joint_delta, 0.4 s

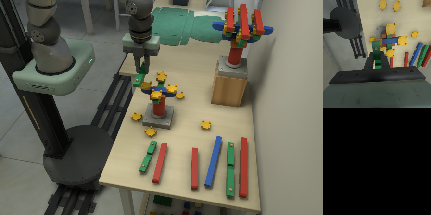R joints -3 13 -21 113 5 54 69, 459 -116 996, 0 -1 -100, 100 1 0, 19. Torso joints 486. Base. Camera 663 -810 1524, -14 70 -70, 98 20 1

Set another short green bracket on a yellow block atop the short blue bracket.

R474516519518512471532481
